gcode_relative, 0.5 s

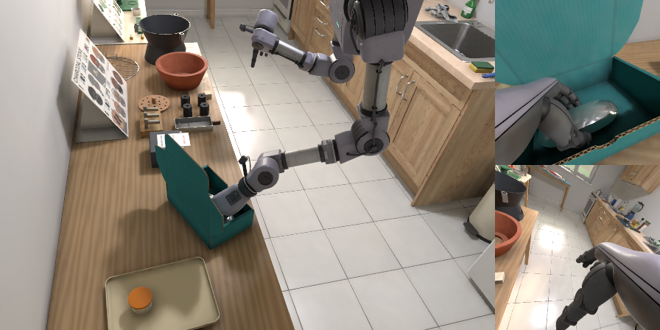R 274 -364 1038, 13 -3 -99, -23 -97 0, 96, tips 15 -12 123, 26 105 124, 5 106 125, -16 106 122, -40 102 103. L 384 272 825, 26 -31 -92, -77 -64 0, 47, tips 15 -15 124, 23 -77 125, 5 -77 125, -13 -76 121, -34 -74 109. Base. Camera 348 1080 1748, -4 -74 -67, -100 -1 8

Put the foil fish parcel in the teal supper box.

T2 G91 G1 X0.0 Y0.0 Z0.0 A0.0 B0.0 C0.0 S57.4
T2 M100 (thumb) -0.8 24.6 2.4
T2 M100 (index) 1.1 -16.9 0.9
T2 M100 (middle) 0.0 -12.5 1.3
T2 M100 (ring) -0.5 -9.2 0.1
T2 M100 (little) -0.1 -6.7 0.0
